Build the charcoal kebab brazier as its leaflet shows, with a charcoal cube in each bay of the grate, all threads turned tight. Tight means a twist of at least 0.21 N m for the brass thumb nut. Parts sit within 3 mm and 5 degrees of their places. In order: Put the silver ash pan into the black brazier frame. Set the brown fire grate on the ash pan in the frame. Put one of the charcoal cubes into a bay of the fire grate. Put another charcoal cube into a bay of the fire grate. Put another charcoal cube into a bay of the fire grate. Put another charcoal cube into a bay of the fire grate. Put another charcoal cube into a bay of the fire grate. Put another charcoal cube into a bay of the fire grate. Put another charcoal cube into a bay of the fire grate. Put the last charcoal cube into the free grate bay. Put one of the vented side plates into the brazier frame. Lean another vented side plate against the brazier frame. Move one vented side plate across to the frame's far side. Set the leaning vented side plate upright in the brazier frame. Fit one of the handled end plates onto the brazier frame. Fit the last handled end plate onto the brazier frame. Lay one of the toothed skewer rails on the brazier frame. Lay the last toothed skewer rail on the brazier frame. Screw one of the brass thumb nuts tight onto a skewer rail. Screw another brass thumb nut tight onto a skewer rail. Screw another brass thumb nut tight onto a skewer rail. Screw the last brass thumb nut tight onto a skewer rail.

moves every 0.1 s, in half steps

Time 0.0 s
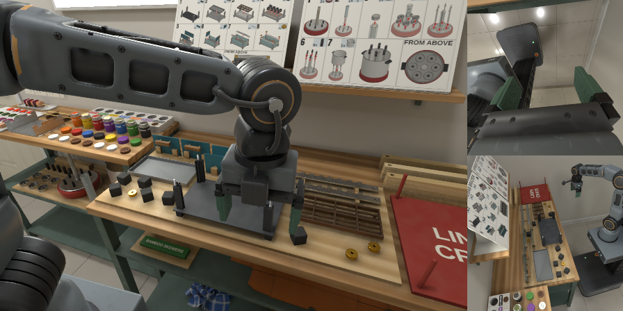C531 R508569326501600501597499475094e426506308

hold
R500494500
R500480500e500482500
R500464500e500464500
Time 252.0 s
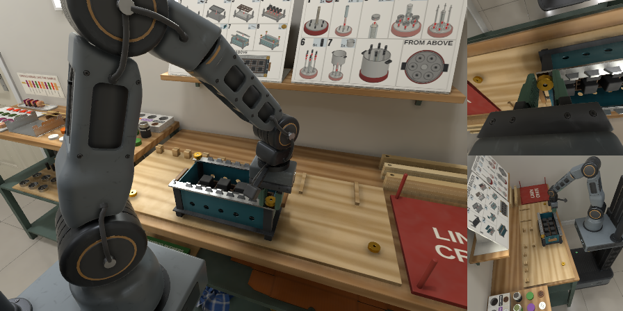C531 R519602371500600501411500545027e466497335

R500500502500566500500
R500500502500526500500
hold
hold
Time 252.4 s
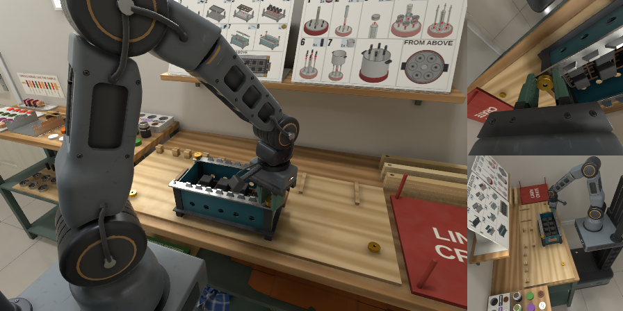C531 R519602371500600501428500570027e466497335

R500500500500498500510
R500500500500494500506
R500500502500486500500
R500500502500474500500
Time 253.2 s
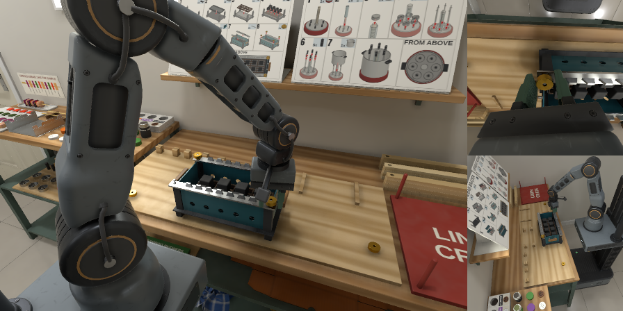C531 R519603372500600501401500513033e466497335

R500500498500386500500
R500500500500388500500
R500500500500388500500
R500500500500386500500
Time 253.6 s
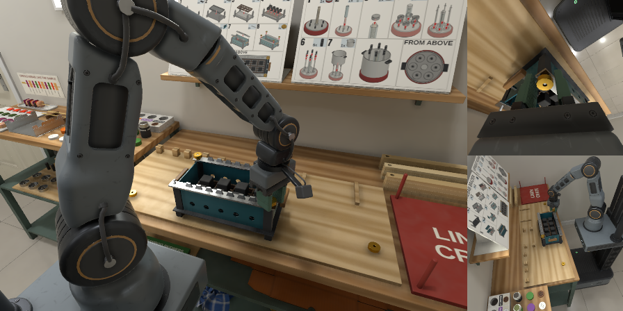C531 R519603371500600501431501428033e466497335

R500500500500386500500
R500500500500386500500
R500500500500386500500
R500498500500386500500
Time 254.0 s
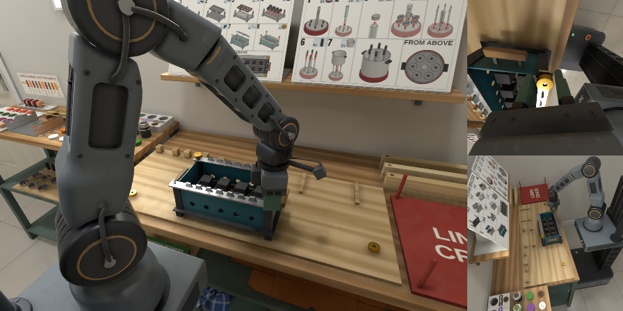C531 R519603371500600501508501400033e466497335

R500500500500388500500
R500500500500386500500
R500500500500386500500
R500500500500386500500
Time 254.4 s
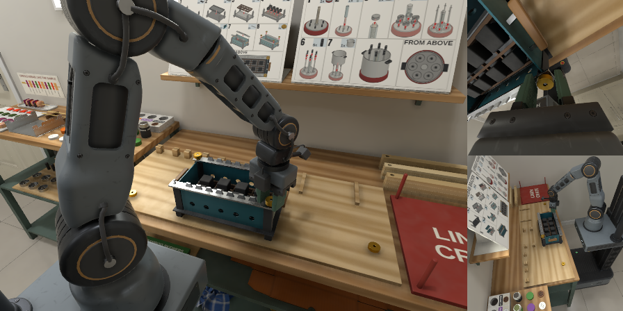C531 R519602371500600500579500439033e466497335

R500500500500386500500
R500500500500386500500
R500500500500386500500
R500500500500388500500
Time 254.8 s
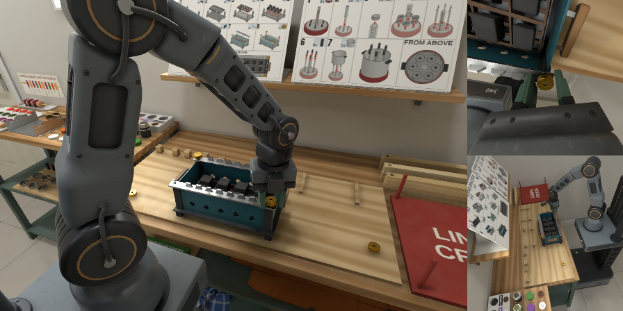C531 R519603371501600501598499518033e466497335

R500500500500388500500
R500500500500386500500
R500500500500386500500
R500500500500386500500
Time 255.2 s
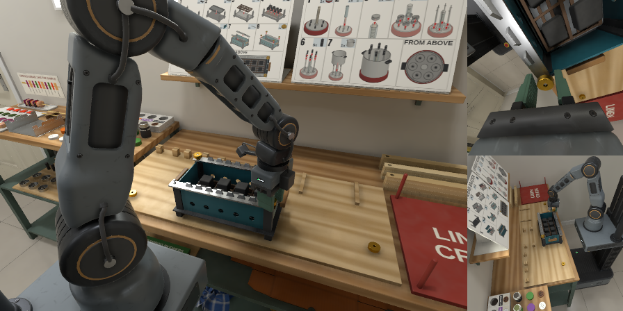C531 R519603371501600501553499585033e466497335

R500500500500386500500
R500500500500394500500
R500500500502434500500
R500500500502476500500
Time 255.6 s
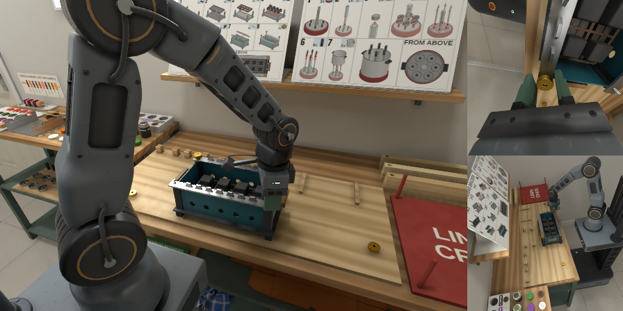C531 R519603371501600501496499600033e466497334

R500498500500496500500
hold
R500500500
R500500500500500500483
R500500500500502500500
R500500500500504500500
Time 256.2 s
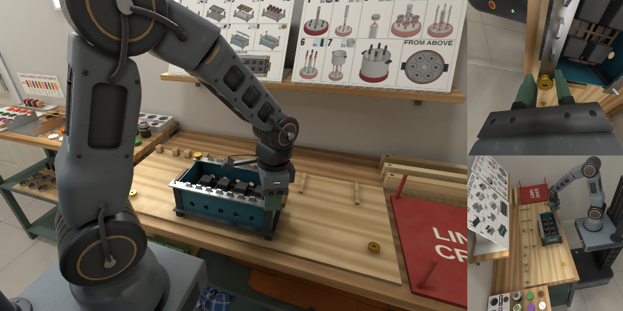C531 R519602371501600501494499600033e466497334

R500500500500512500500
R500500500500526500500
R500500500500560500500
R500500500500594500500
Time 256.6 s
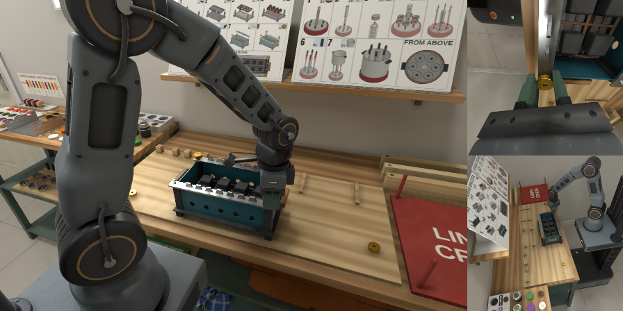C531 R519602371501600501518499598027e466497334

R500500500500610500500
R500500500500614500500
R500500500500612500500
R500500500500614500500
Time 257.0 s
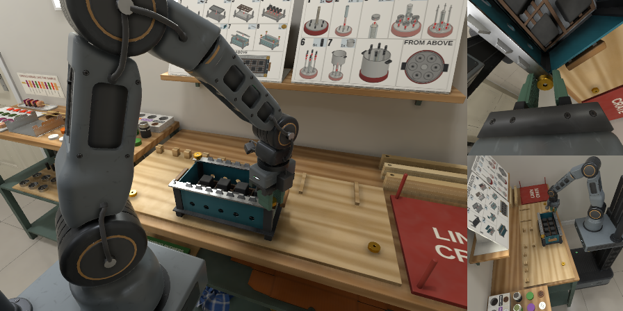C531 R519602372501600501578499563027e466497334

R500500498500614500500
R500500498500614500500
R500500498500614500500
R498500498500614500500
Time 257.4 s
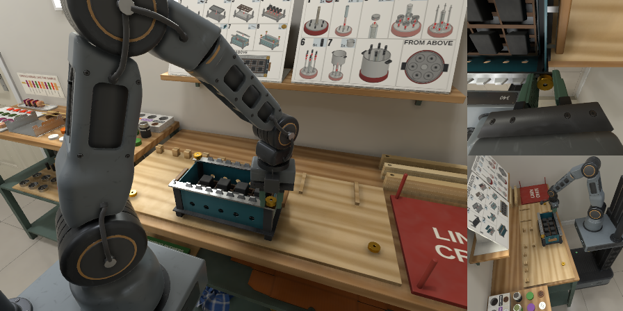C531 R519602372501600501597499474027e466497335

R498500498500614500500
R498500498500614500500
R498500498500614500500
R498500500500614500500
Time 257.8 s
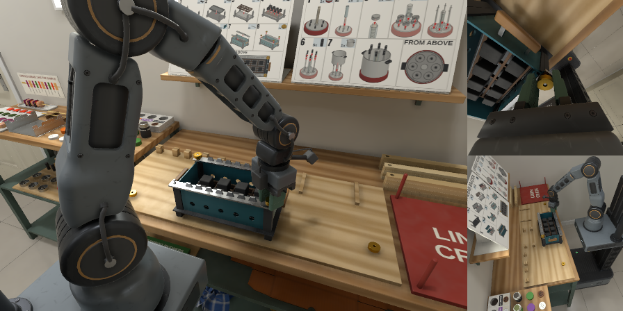C531 R519603372501600501545500411027e466497335

R498500500500614500500
R498500500500612500500
R498500500500612500500
R498500500500614500500
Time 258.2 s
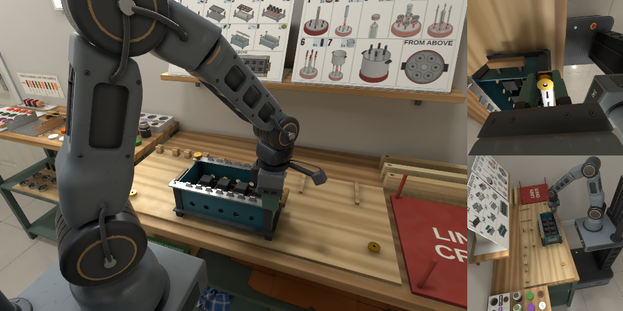C531 R519603371501600500465501406027e466497335

R498500500500616500500
R498500500500614500500
R498500500500614500500
R498500500500614500500
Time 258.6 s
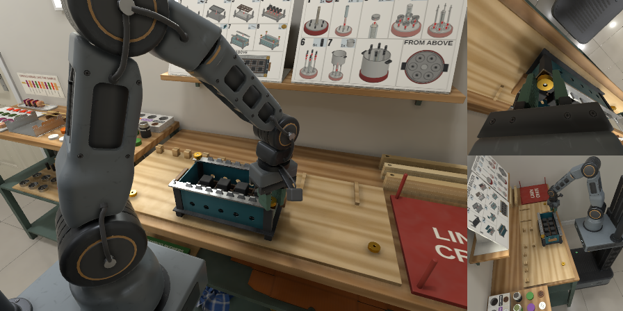C531 R519603371500600500407501463027e466497335

R498500500500614500500
R498500502500614500500
R498500502500614500500
R500500502500606500500
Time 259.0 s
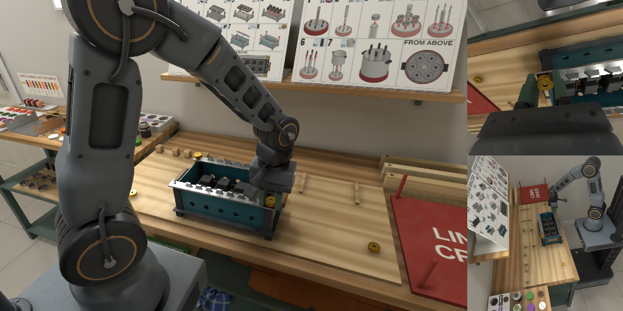C531 R519603371500600501406500535027e466497335

R500500502500568500500
hold
hold
hold
R500500500500498500510
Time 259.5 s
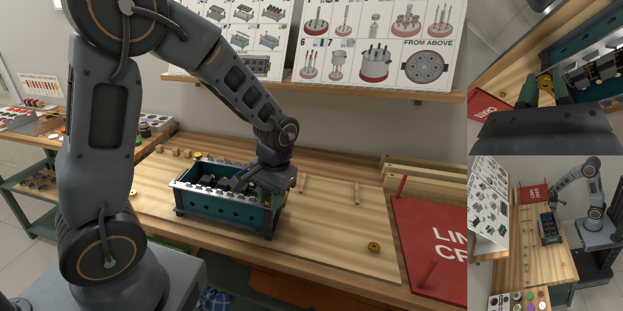C531 R519603371500600501428500569027e466497335

R500500500500496500506
R500500500500488500500
R500500502500474500500
R500500502500440500500
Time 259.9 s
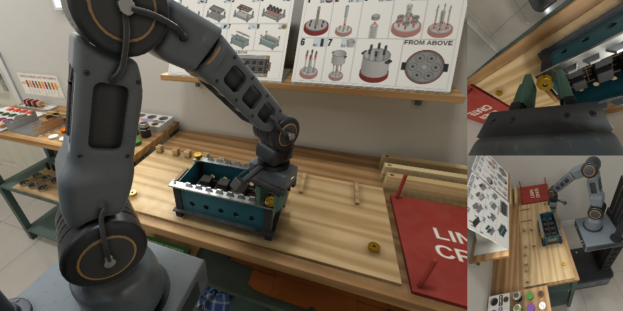C531 R519603371500600501424500565037e466497335

R500500500500406500500
R500500498500390500500
R500500500502386500500
R500500500502388500500
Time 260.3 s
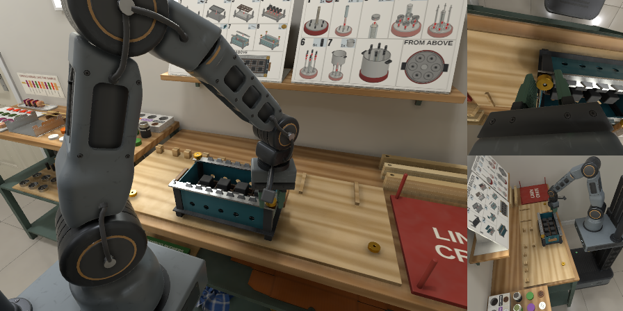C531 R519603371500600501400500502033e466497335

R500500500500388500500
R500500500500388500500
R500500500500388500500
R500500500500386500500
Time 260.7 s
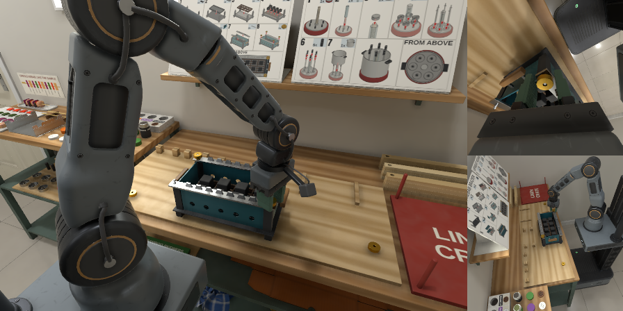C531 R519603371500600501439501421033e466497335

R500500500500386500500
R500500500500388500500
R500500500500388500500
R500500500500386500500
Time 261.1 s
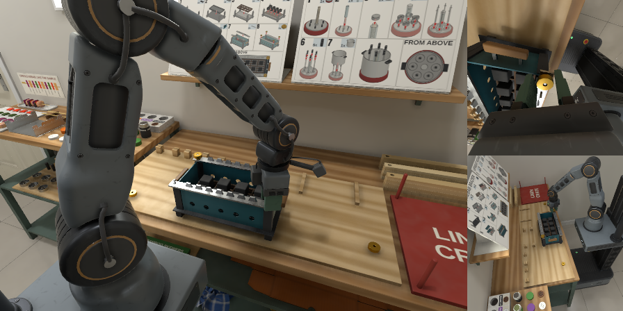C531 R519603371500600501517501401033e466497335

R500500500500388500500
R500500500500388500500
R500500500500388500500
R500500500500388500500
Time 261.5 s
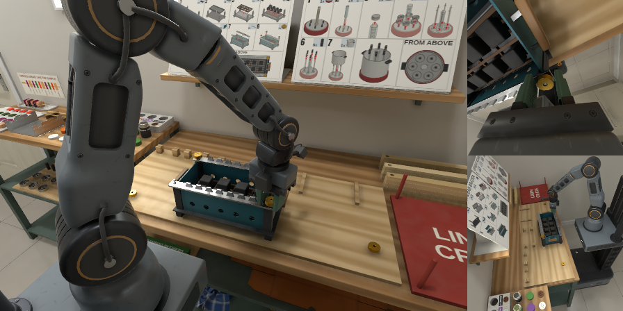C531 R519603371500600501584500446033e466497335

R500500500500386500500
R500500500500386500500
R500500500500388500500
R500500500500386500500
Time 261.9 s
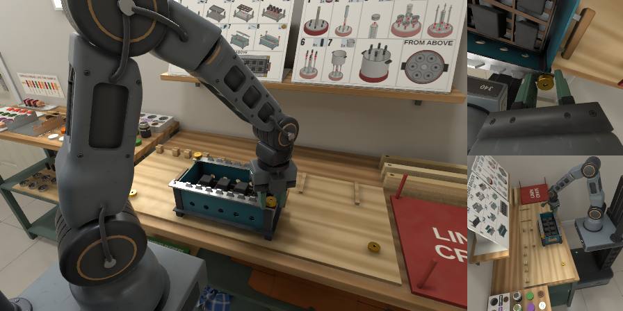C531 R519603371500600500597499526033e466497335

R500500500502386500500
R500500500502388500500
R500500500500388500500
R500500500500386498500
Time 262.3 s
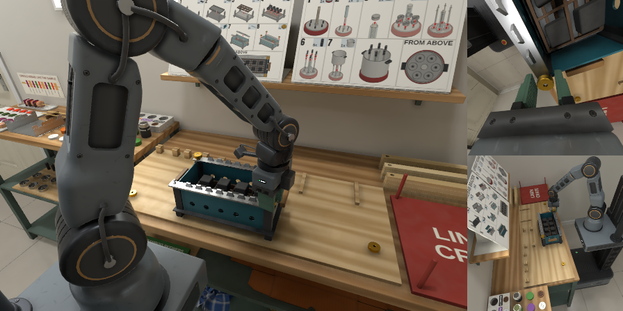C531 R519603371500600501546499589033e466497335

R500500500500394500500
R500498500500434500500
R500500500500474500500
R500500500
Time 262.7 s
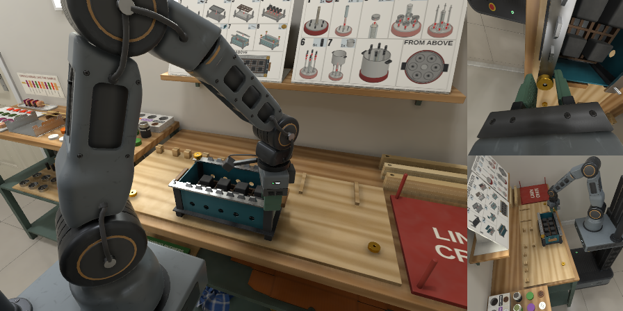C531 R519603371500600501496499600033e466497335

hold
R500500500500502500483
R500500500
R500500500500504500500
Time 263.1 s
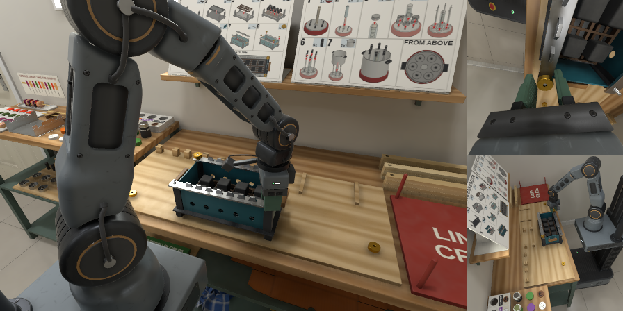C531 R519603371500600501497499600033e466497335

R500500500500512500500
R500500500500526500500
R500500500500560500500
R500500500500594500500
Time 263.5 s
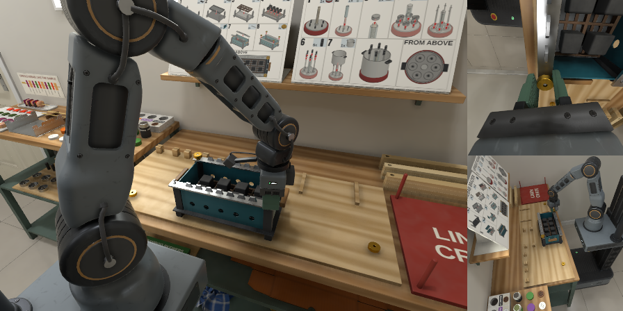C531 R519603371500600501520499598027e466497335

R500500500500610500500
R500500500500612500500
R500500500500612500500
R500500500500612500500
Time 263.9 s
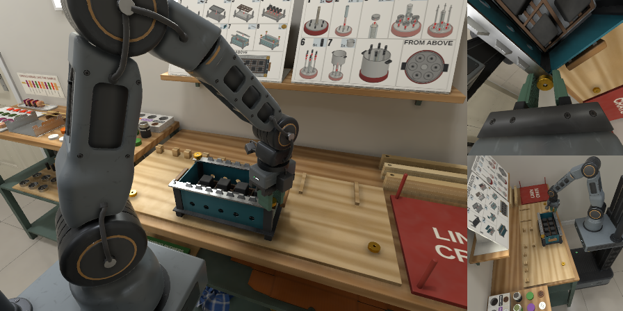C531 R519603372501600501579499561027e466497335

R500500498500612500500
R500500498500614500500
R500500498500614500500
R498500498500614500500
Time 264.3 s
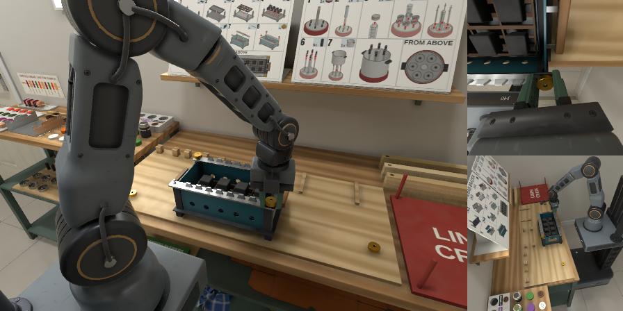C531 R519603372501600501596499473027e466497335

R498500498500612500500
R498500498500612500500
R498500498500612500500
R498500500500608502500
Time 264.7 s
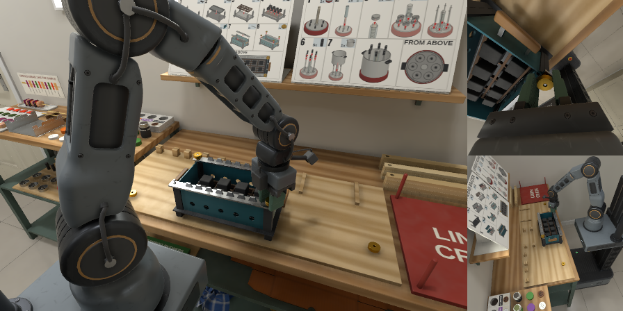C531 R519603372501600501545500411027e466497335

R498500500500584502500
R498500500500558500500
R498500500500546500500
R498500500500544500500
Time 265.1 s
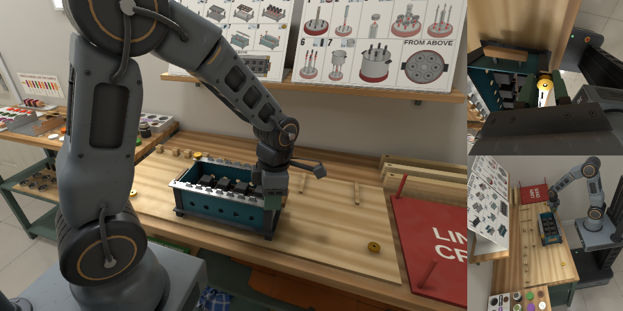C531 R519603371501600501497501400027e467497335

R498500500500542500500
R498500500500542500500
R498500500500542500500
R500500500500540500500
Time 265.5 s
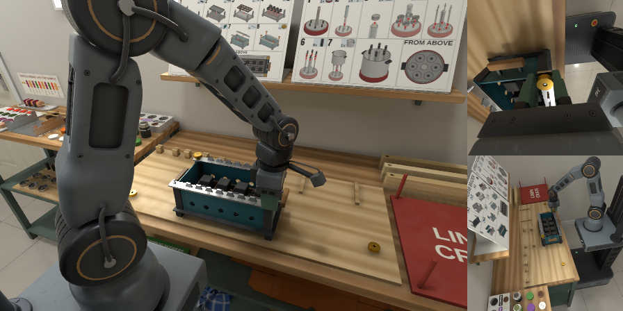C531 R519603371501600500466501406027e466497335

R500500500500532500500
R500500500500522500500
R500500500500514500500
R500500500500512500500
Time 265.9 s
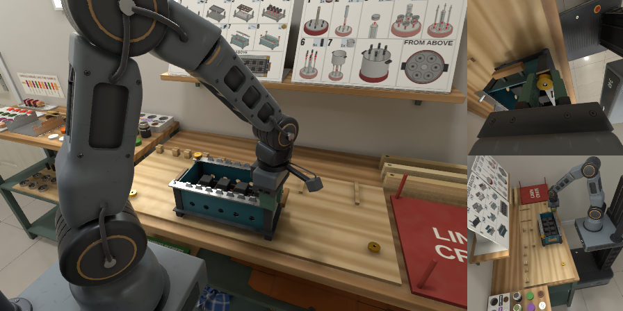C531 R519603372501600501450501414026e466497335

R500500500500514500500
R500500500500516500500
R500500500500526500500
R500500500500536500500
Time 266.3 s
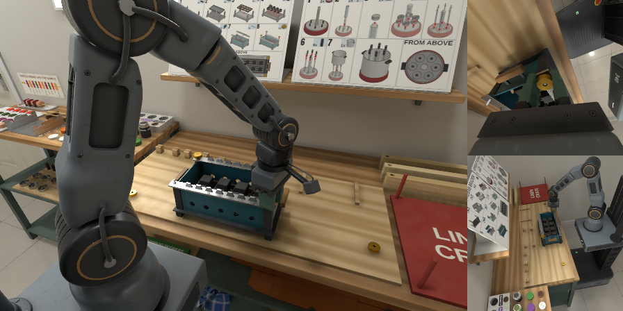C531 R519603372501600501439501421026e466497335

R500500500500532500500
R500500500500522500500
R500500500500500500500
hold
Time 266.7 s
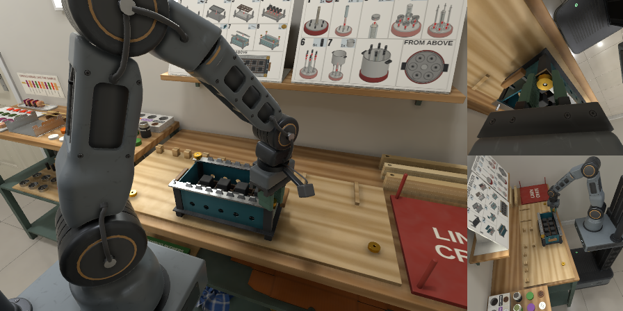C531 R519603372501600501429501430026e466497335

hold
hold
hold
R500500500500498500519
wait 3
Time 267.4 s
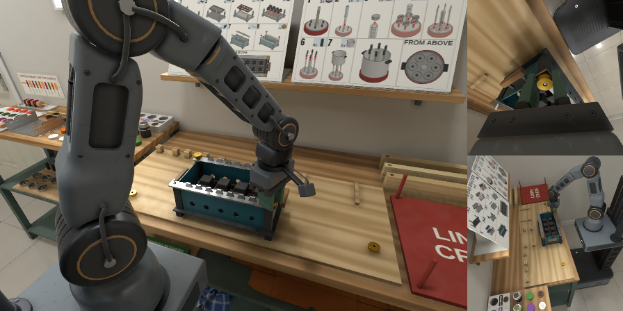C531 R519603372501600501430501429025e466497335

hold
hold
hold
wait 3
R500498500
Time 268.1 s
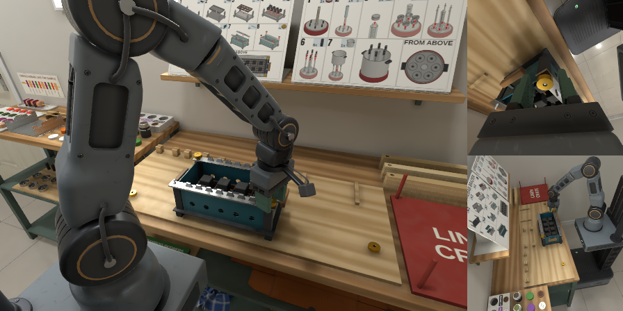C531 R519603372501600501430501429044e466497335

R500486500
R500470500
R506448500500496500500
R516432497500490500500
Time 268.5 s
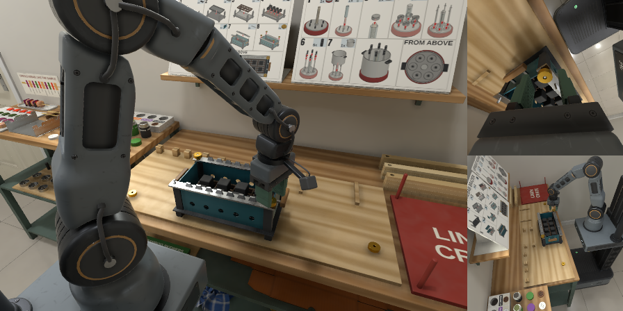C531 R520597372501600501431501428044e463496333

R532436493500486500500
R544452493500482500500
R556474492500476500500
R565494489500470500500
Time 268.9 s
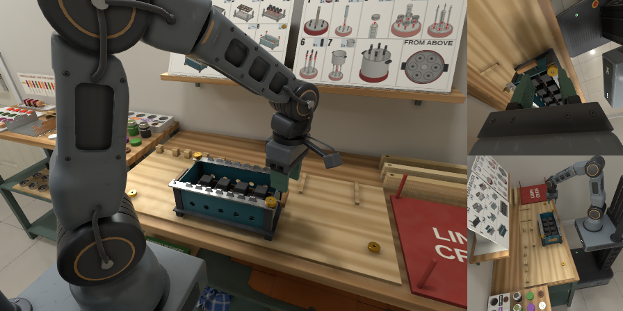C531 R528586370501600501441501419044e464496331

R571510488500466500500
R571520488500464500500
R567526489500464500500
R567532489500462498500
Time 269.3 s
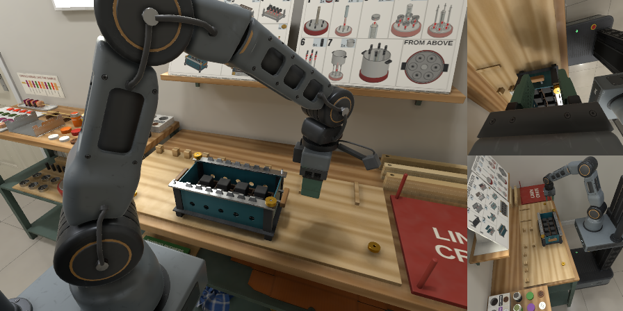C531 R541589368500600501461501408044e475500335

R565536489500462498500
R563538489500464500500
R563538489500464500500
R563540489500462498500
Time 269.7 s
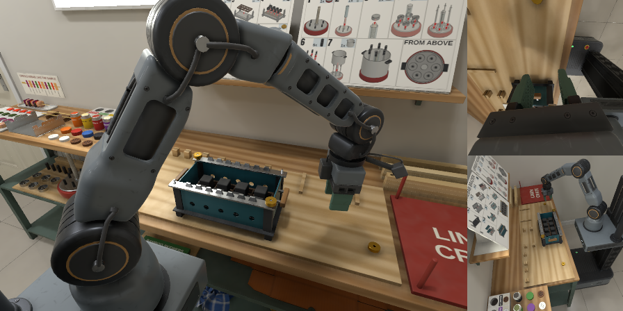C531 R555596366500600501488501401044e488507337

R561540489500462498500
R561542489500462498500
R559544489500464500500
R559546489500464500500
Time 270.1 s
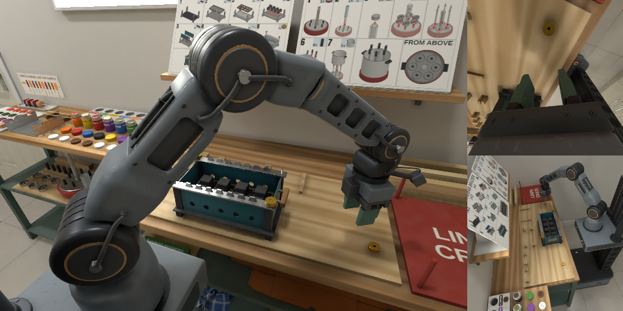C531 R569605363501600501516501401044e499517339

R558550491500464498500
R558558491500468498500
R548556492500476500500
R530550496500486500500
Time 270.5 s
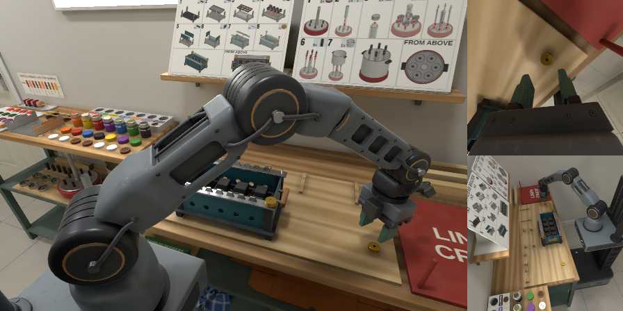C531 R582618361500600501541501409044e510529339

R514532497
hold
hold
hold
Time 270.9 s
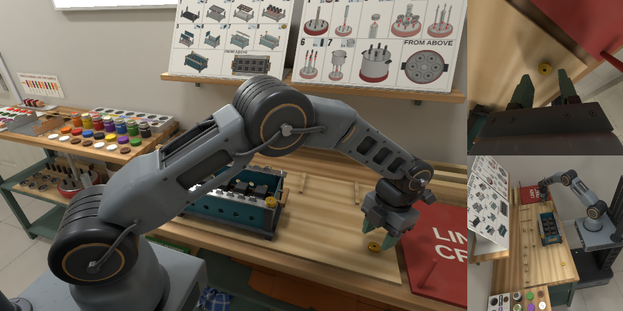C531 R584622361500600501543500410044e512532339

R500502502
R500512502
R498526502
R498536500
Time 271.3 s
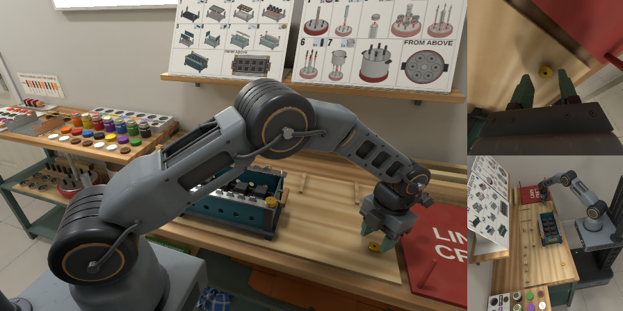C531 R584626361500600501543500410044e513534340

R500538500
R500532500
R500524500
R500514500
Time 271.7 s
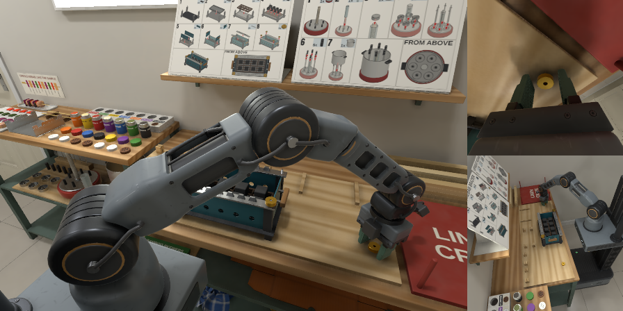C531 R584632361500600501543500410044e514537340

R500504500
hold
hold
R500500500500502500472
hold
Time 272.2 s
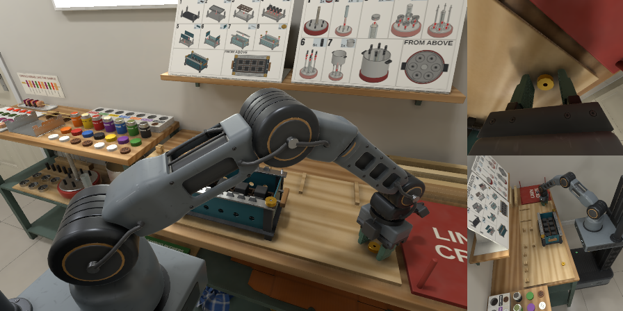C531 R584632361501600501543500410044e514538340

hold
hold
hold
hold
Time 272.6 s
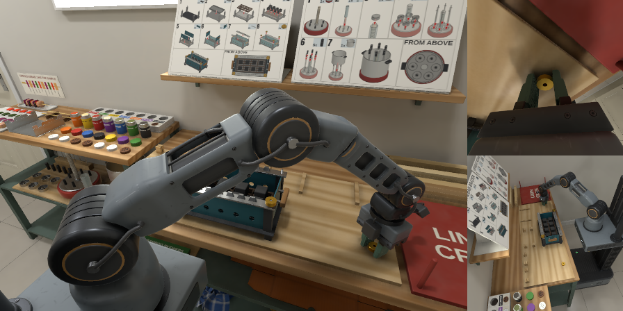C531 R584632361501600501542500409028e514538340

hold
hold
R498496500
R494486504500498500500
R489470509500496500500
